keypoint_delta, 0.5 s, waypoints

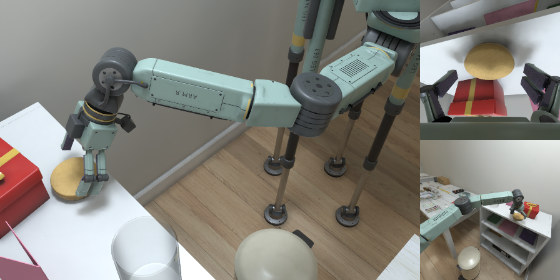R -269 738 550, -43 87 -24, 49 0 -87, 120. Camera 778, 1 76 65, 100 -1 0

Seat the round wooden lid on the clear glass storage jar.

R498514499499501499499501499
